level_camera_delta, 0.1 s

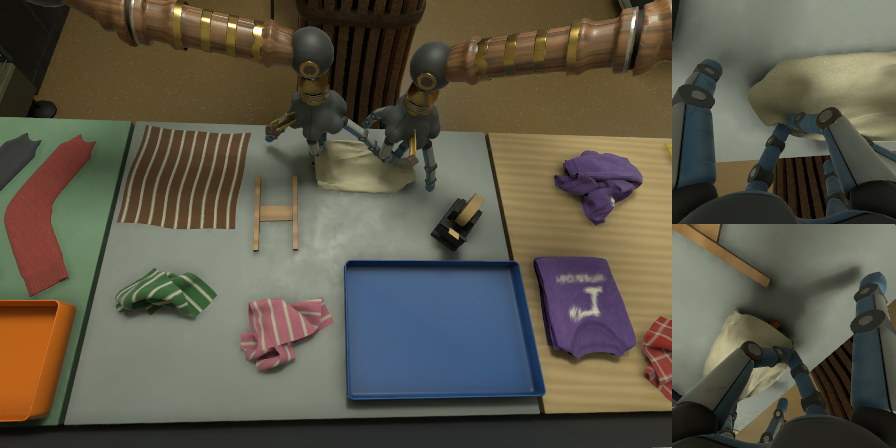R 13 752 510, 9 100 0, 19 -2 98, 0, tips 0 0 173, 130 0 170, 1 15 183, -140 0 160. L 207 756 499, 1 100 0, -77 1 -64, 0, tips 0 19 178, 115 0 178, 0 0 178, -116 0 177. Base. Camera 800, 6 93 37, 100 -7 0

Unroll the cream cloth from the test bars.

R500491497500494500500t500503498i505500496m499492496r501500501 L500488497t500488493i500500500m500518488r500500500 B500500500
